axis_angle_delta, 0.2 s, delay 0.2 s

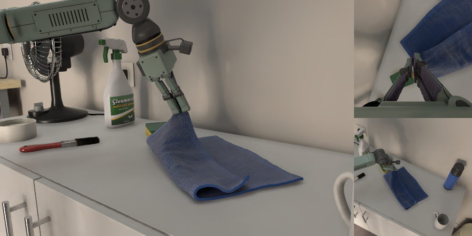R 499 -713 105, 14 -42 -90, -83 44 -34, 2. Camera -233 -536 236, 95 -22 -21, -23 -97 -2

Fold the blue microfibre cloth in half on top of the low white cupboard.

position: 0.4 -1.1 -0.5; rotation: -0.79 -0.55 -0.29 2.7; gripper: 0.0
